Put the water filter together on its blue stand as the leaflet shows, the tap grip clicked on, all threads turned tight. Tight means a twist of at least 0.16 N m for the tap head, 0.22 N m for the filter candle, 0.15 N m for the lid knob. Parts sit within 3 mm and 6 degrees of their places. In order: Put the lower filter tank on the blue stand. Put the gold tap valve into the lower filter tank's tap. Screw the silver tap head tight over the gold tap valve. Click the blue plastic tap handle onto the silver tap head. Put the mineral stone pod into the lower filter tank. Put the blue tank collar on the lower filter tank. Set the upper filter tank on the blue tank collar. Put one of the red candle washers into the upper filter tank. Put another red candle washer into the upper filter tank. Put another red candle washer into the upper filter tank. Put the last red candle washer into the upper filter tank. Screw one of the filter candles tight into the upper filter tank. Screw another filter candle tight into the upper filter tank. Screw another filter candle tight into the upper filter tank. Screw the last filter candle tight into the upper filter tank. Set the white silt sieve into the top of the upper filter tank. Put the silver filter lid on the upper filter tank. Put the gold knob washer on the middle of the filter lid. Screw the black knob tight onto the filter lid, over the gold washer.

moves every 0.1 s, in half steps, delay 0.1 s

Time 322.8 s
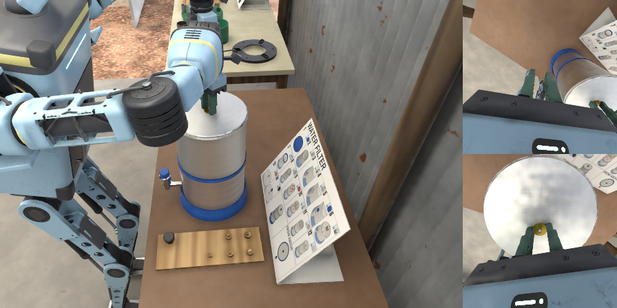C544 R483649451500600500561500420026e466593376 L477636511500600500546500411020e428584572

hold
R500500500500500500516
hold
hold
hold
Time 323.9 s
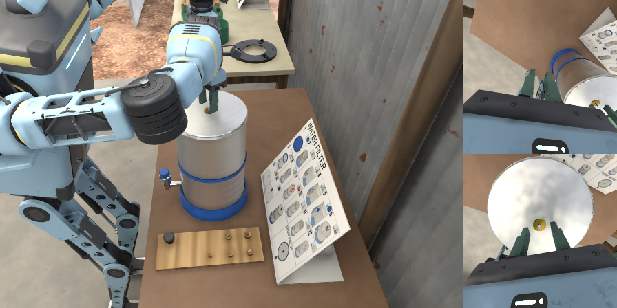C544 R483645451500600500562500421042e465591375 L477636511500600500546500411020e428584572

R464480440500448500500
R459498435500442500500
R457508433500440502500
R457510433500440500500e479508431
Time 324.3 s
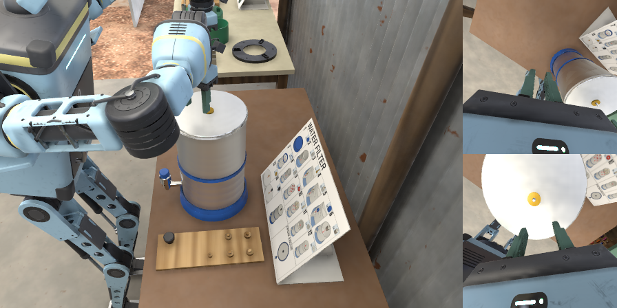C544 R475639439501600500586500449050e463589363 L477636511500600500546500411020e428584572

R457510433500442500500
R457510435500442500500
R457520435498442502500
R460532439498444502500
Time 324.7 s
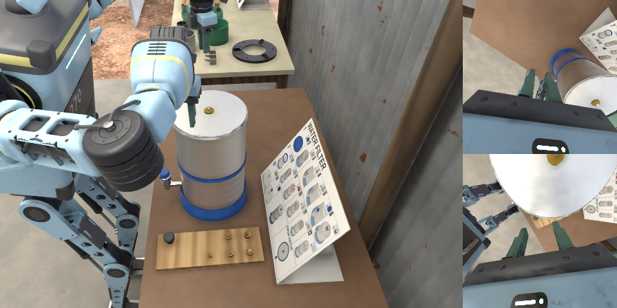C544 R467640426501600501599499486050e457592347 L477636511500600500546500411020e428584572

R466560448500454500500
R473588460500464500500
R478604465500470502500e480554465
R480608471500474500500e480552471
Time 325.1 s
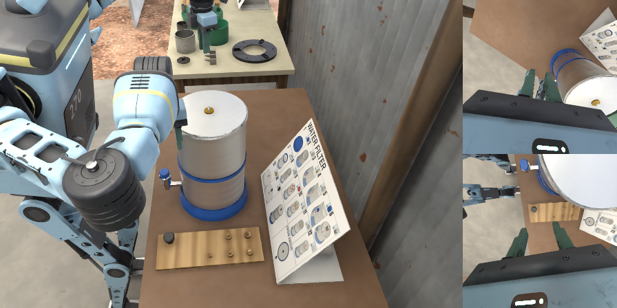C544 R458654412500600500596500527050e452601336 L477636511500600500546500411020e428584572

R482612475500478500500e482556477
R484614479500480500500e485558483
R487616481500482500500e485560489
R489616485502484500500e483556493
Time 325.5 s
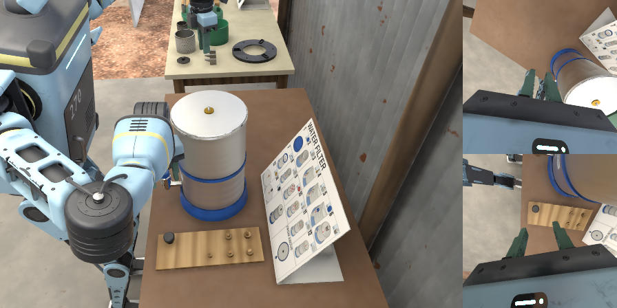C544 R454679407500600500590500544050e448613331 L477636511500600500546500411020e428584572

R489614485502486500500e484554497
R489610485500488498500e486552501
R489600487500488498500e490546503
R491586489500490500500
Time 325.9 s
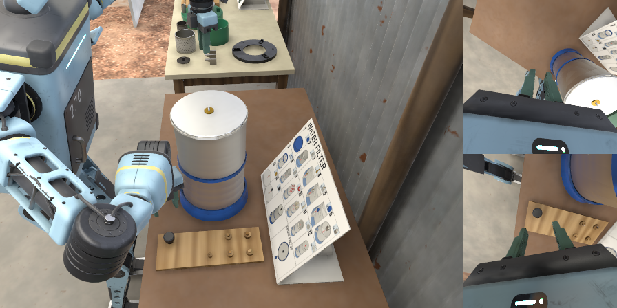C544 R452704403500600500584500554050e445625330 L477636511500600500546500411020e428584572

R493572492500492500500
R498558494502494500500
R498544496
R498528498
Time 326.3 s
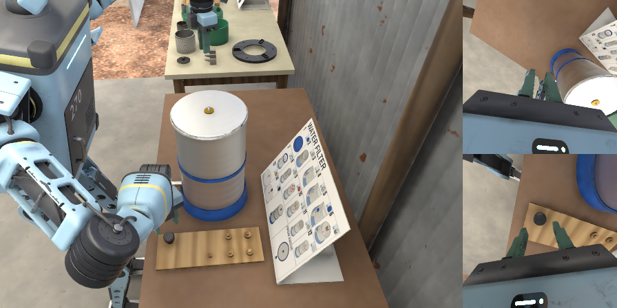C544 R450720401500600500580500560050e443633332 L477636511500600500546500411020e428584572

R498514500
hold
hold
hold
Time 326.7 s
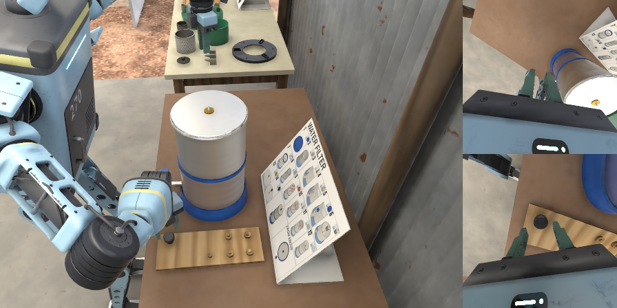C544 R450725401500600500580500560050e443635332 L477636511500600500546500411020e428584572

hold
R504516502
R504534502
R502542502
R502540502498500498500
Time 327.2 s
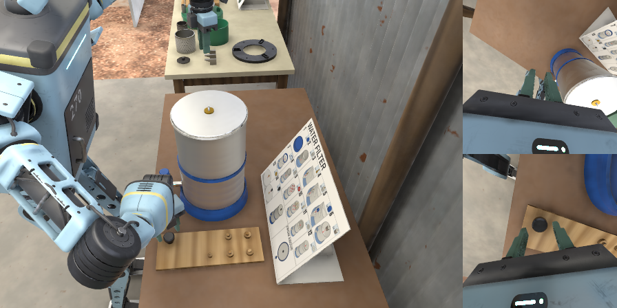C544 R451729401500600500580500560050e443637333 L477636511500600500546500411020e428584572

R500534502
R500524500500500500500
R500512498
hold
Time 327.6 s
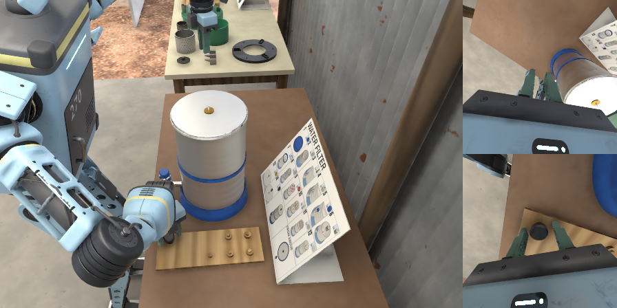C544 R451736401500600499580500560050e443641336 L477636511500600500546500411020e428584572

hold
R500500500500500500460
R500500500500500500460
R500500500500500500460
R500500500500500500464
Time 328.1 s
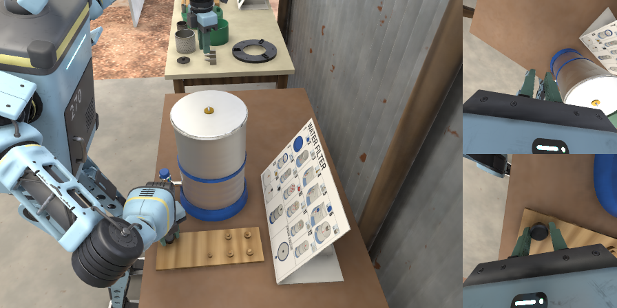C544 R451736401500600500580500560033e442641336 L477636511500600500546500411020e428584572

hold
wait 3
R500474502
R500446502500498500500e507468487
R504418502500496500500e511452483
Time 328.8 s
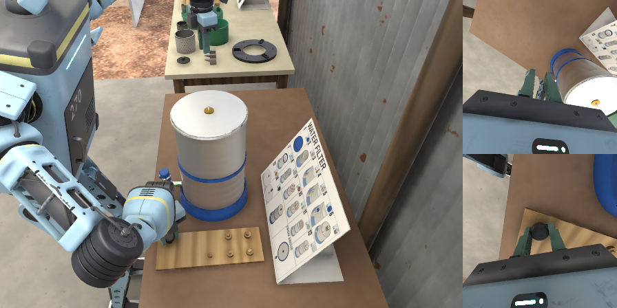C544 R451734401500600500580500560032e443640335 L477636511500600500546500411020e428584572

R504400506500494500500e511446481
R507388510500490500500e511444485
R509384511500488500500e513440489
R509384511498488502500
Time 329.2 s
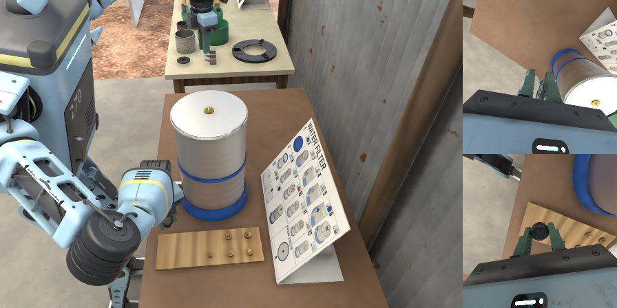C544 R452713403501600500577499564032e445629331 L477636511500600500546500411020e428584572

R509384511498488502500
R509384513500488500500
R509384513500488500500
R511384513500486500500e511434507
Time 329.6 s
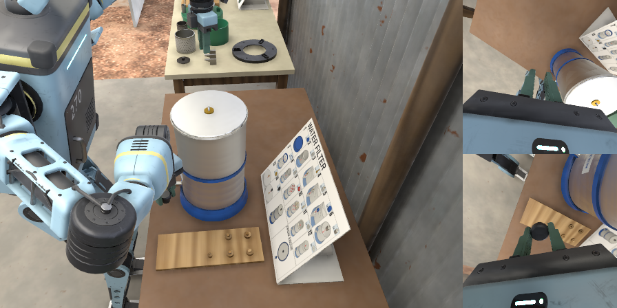C544 R454687405501600500571500570032e447616330 L477636511500600500546500411020e428584572

R513386517500484500500e511432511
R516392523500478502500e514438521
R520398531500472502500
R525402536500468500500
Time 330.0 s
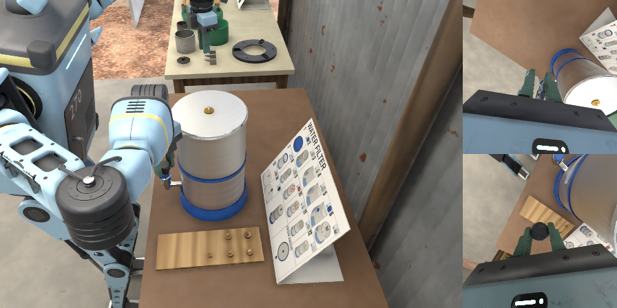C544 R456662409500600500561500579032e450602333 L477636511500600500546500411020e428584572

R527410540500462500500
R531430546500454500500
R536448556500448500500
R540466559500444500500e528482562
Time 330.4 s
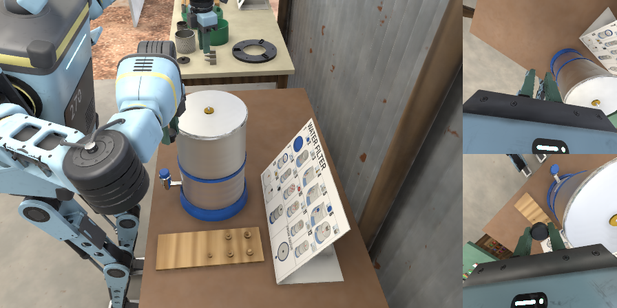C544 R462642418500600500536500593032e454593341 L477636511500600500546500411020e428584572

R540476561500442498500e526486562
R540480561502442498500e524494562
R541480563502442500500e523498565
R540478561502442500500e519496565
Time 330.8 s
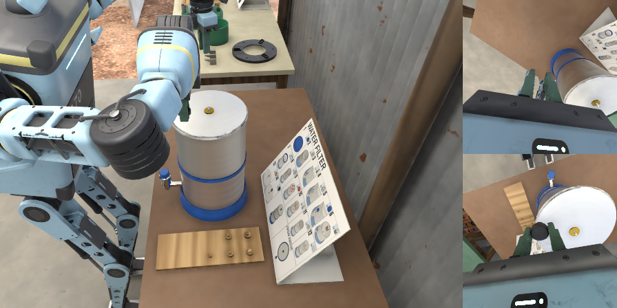C544 R469636430500600500498500600032e461590356 L477636511500600500546500411020e428584572

R538482557500444498500
R534486552500450498500
R529488546500456498500
R523498536502464500500
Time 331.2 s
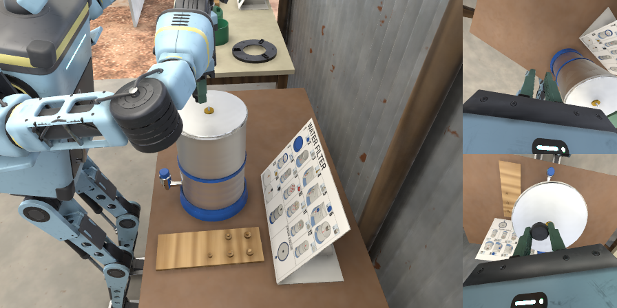C544 R479632444500600500453500588032e464589370 L477636511500600500546500411020e428584572

R518508529502472500500
R513516517500482500500
R507518510500490498500
hold
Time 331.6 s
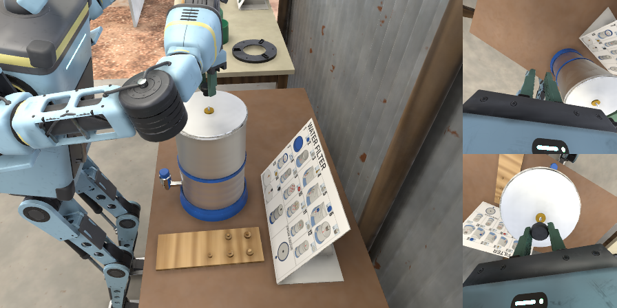C544 R483632450500600500436500577032e465591377 L477636511500600500546500411020e428584572

R500502502
hold
hold
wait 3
R500514500
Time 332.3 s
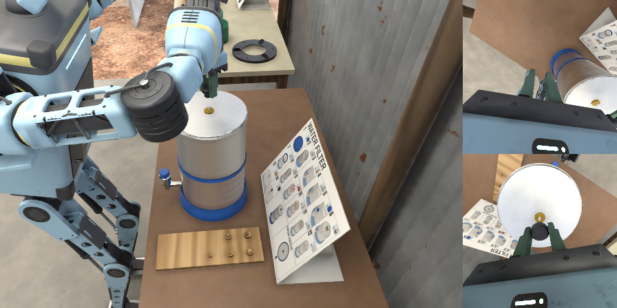C544 R483634451500600500434500575032e465591377 L477636511500600500546500411020e428584572

R500528500
R498534498
R498530498
R498524500
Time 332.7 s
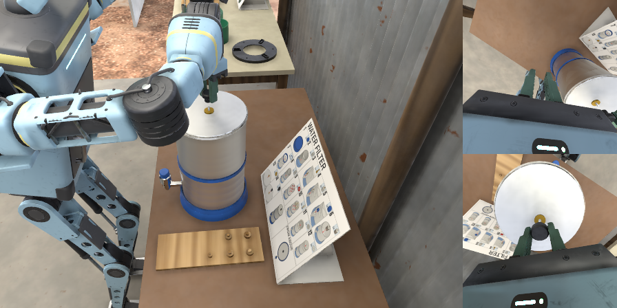C544 R483639451500600500434500575032e466594376 L477636511500600500546500411020e428584572

R500520500
R500518500
R500518500
R500514500
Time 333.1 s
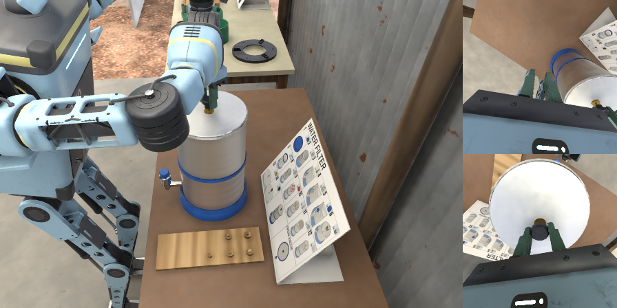C544 R483644451500600500434500575032e466597376 L477636511500600500546500411020e428584572

R500510500
hold
hold
hold
R500504500500550500500
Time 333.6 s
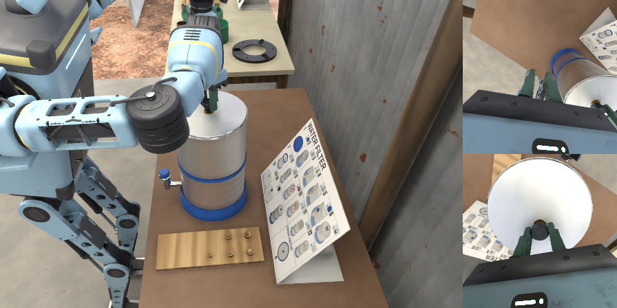C544 R483645451501600500434501575032e466597376 L477636511500600500546500411020e428584572

R500504500500598500500e500490500
R500504500500616500500
R500504500500618500500
R500504500500620500500
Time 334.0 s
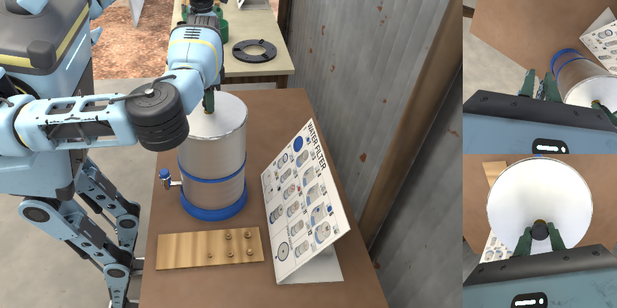C544 R483645451501600500485500599032e466596376 L477636511500600500546500411020e429584572

R500504500500620500500
R500504500500620500500
R500504500500620500500e498486498
R500504500500620500500
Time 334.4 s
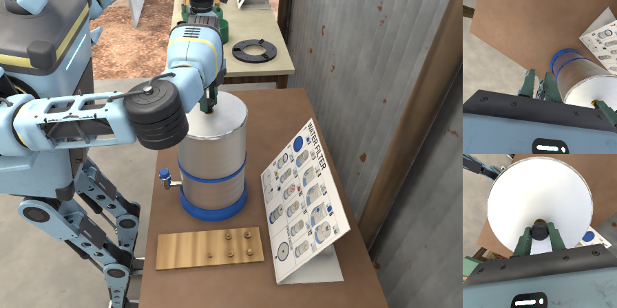C544 R483645450501600500568500574032e466594376 L477636511500600500546500411020e428584572

R500504500500620500500
R500504500500620502500
R500504500500620502500
R500504500500620500500
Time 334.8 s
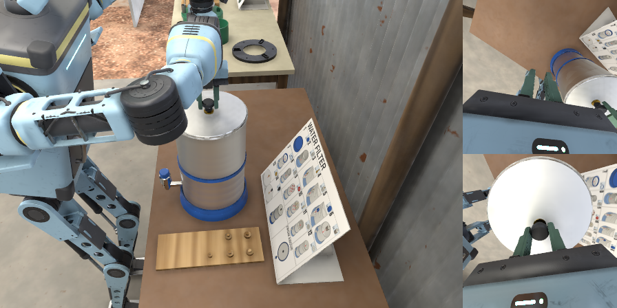C544 R483645450501600500600499493032e465592376 L477636511500600500546500411020e428584572

R500504500500620502500e496484502
R500504500500618502500
R500504500500618502500
R500504500500620502500
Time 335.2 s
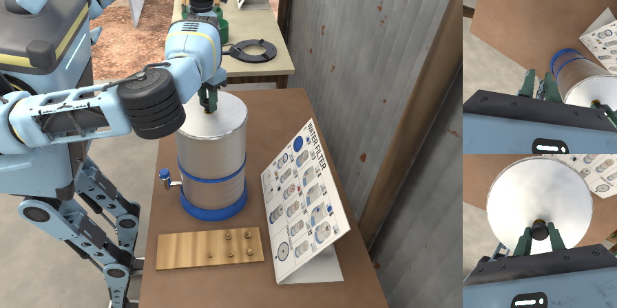C544 R483645450501600500566499425032e465588376 L477636511500600500546500411020e428584572

R500504500500620502500
R500506500500618502500
R500506500500620500500e496480504
R500506500500620500500
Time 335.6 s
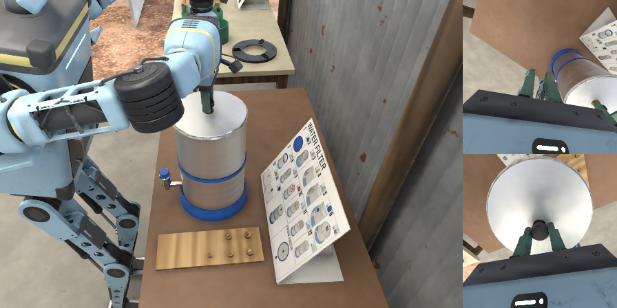C544 R483646451501600500473500404032e464585376 L477636511500600500546500411020e428584572

R500506500500620502500
R500506500500618500500
R500506500500610500500
R500506500500570502500
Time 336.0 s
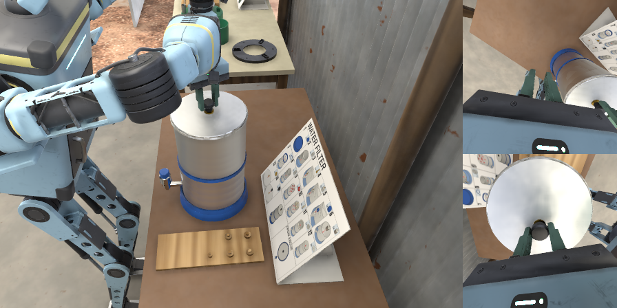C544 R483646451501600500408501461032e463581377 L477636511500600500546500411020e428584572

R500506500500524500500
R500506500500504500500
hold
R500506500500500500510
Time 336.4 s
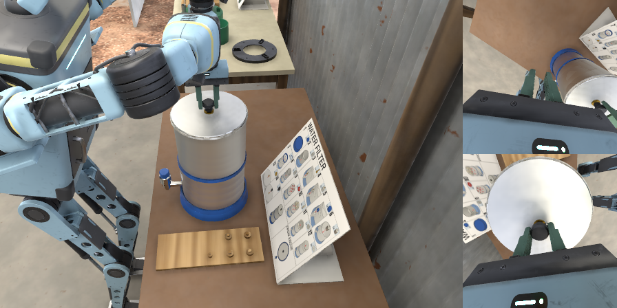C544 R483646451501600500400501491032e463580378 L477636511500600500546500411020e428584572

hold
hold
hold
R498498500500492500500
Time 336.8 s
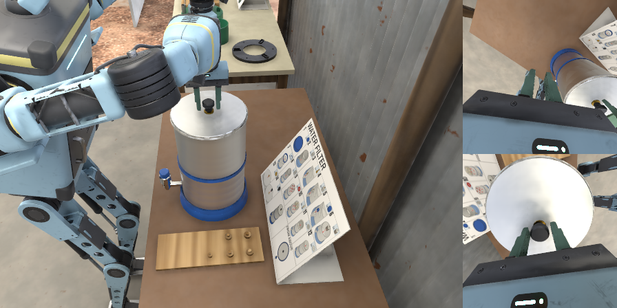C544 R483646451501600500400501491042e463580378 L477636511500600500546500411020e428584572

R498498498500450500500
R500500498500406500500
R500500500500386500500
R500500500500382500500e504514498
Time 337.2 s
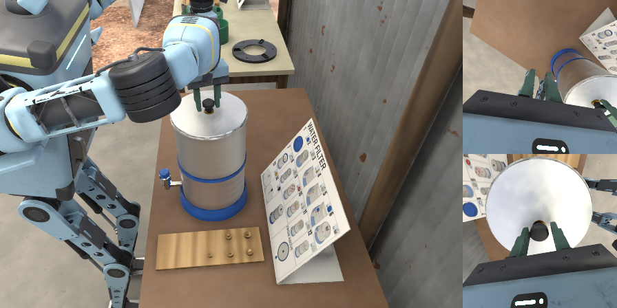C544 R483646451501600500410501456042e463582377 L477636511500600500546500411020e428584572

R500500500500380500500
R500500500500380500500
R500500498500382502500
R500500498500382500500
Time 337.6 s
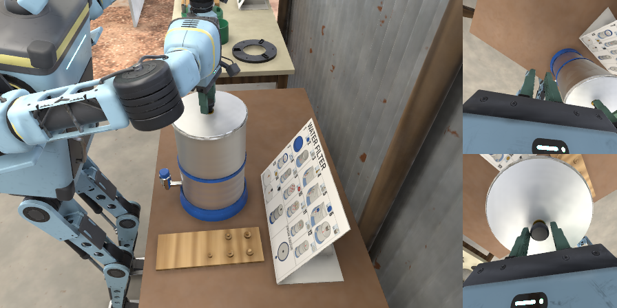C544 R483646451501600500478500403042e464586376 L477636511500600500546500411020e428584572

R502500500502382500500
R500500500500382500500
R500500500500380500500e502508500
R500500502500380500500
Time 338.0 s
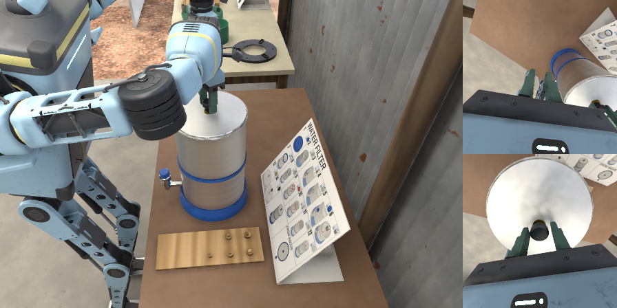C544 R483646450500600500562499421042e465590376 L477636511500600500546500411020e428584572

R502500500500382500500
R500500500500382500500
R500500500502382500500
R500500500500382500500
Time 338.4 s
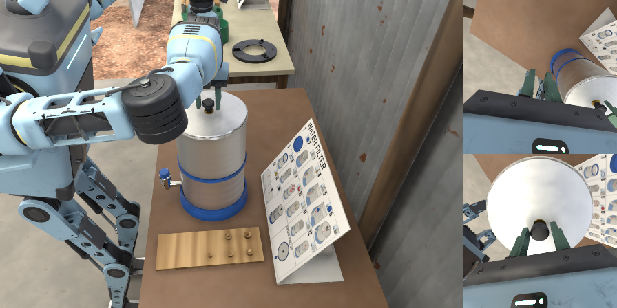C544 R483646451501600499600499499042e466592376 L477636511500600500546500411020e428584572

R500500500500382500500
R500500502500382500500e500506502
R502500500500382500500
R500500500500382500500
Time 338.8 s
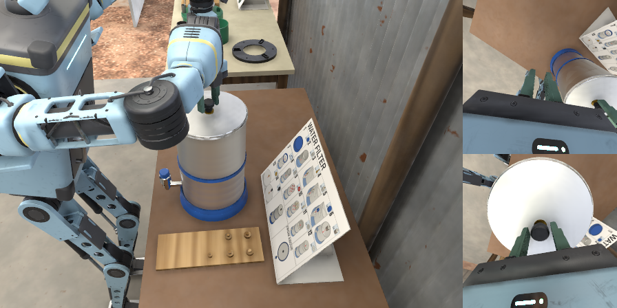C544 R483646451501600500563500577042e466595376 L477636511500600500546500411020e428584572

R500502500500382500500
R500500500500382500500
R500498500500382500500
R500500500500382500500e500502502
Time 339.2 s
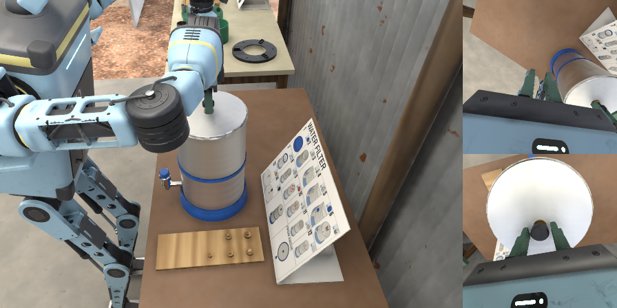C544 R483646451501600500490500600042e466597376 L477636511500600500546500411020e428584572

R500500500500380500500
R500500500500388500500
R500500500500430500500
R500500500500476500460
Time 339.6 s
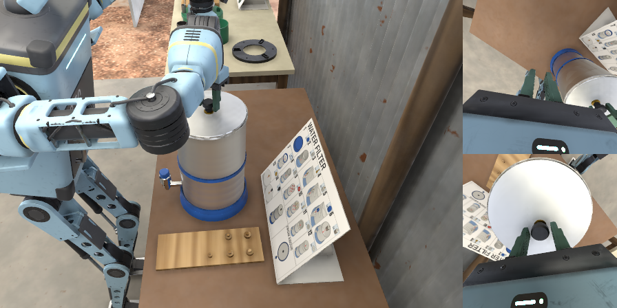C544 R483646451501600500412501547042e466598376 L477636511500600500546500411020e428584572

R500500500500498500460
R500500500500500500463
hold
R500500500500508500500
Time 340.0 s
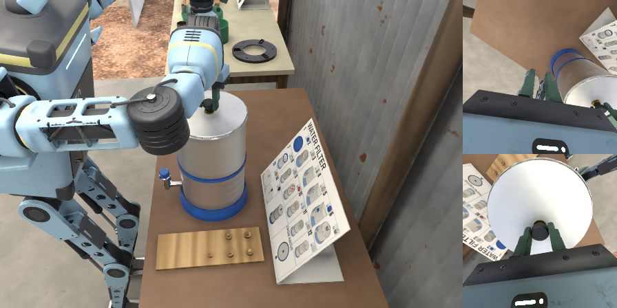C544 R483646451500600500407501537032e466598376 L477636511500600500546500411020e428584572

R500502500500550500500
R500504500500592500500
R500504500500612500500
R500504500500616500500e500490500
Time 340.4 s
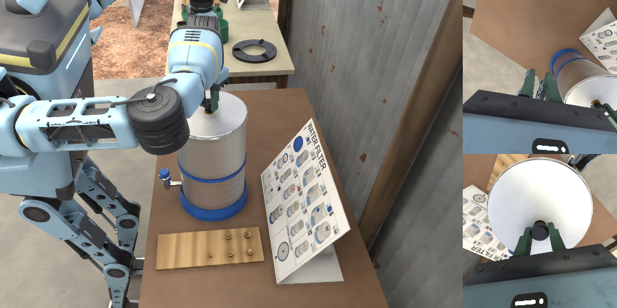C544 R483646451501600500426501567032e466598376 L477636511500600500546500411020e428584572

R500504500500618500500
R500504500500616500500
R500504500500616502500
R500504500500616502500
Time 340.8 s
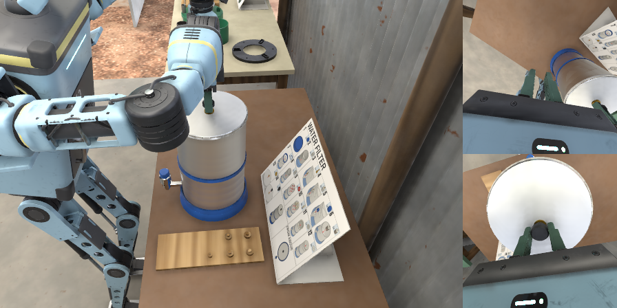C544 R483646451501600500504500600032e466596376 L477636511500600500546500411020e428584572

R498504500500616500500
R498504500500616500500e498486500
R500504500500618502500
R500506500500616502500
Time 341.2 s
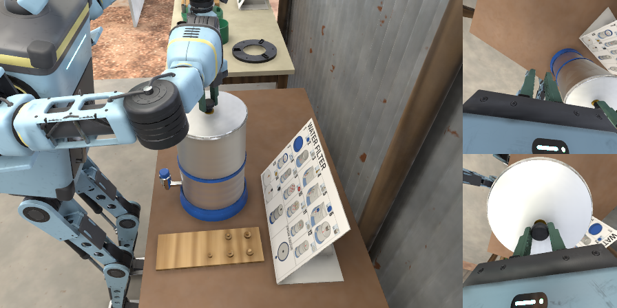C544 R483646451501600500579499561032e466594376 L477636511500600500546500411020e428584572

R500506500500616502500
R500506500500616502500
R498506500500616502500
R498506500500618502500e498486502
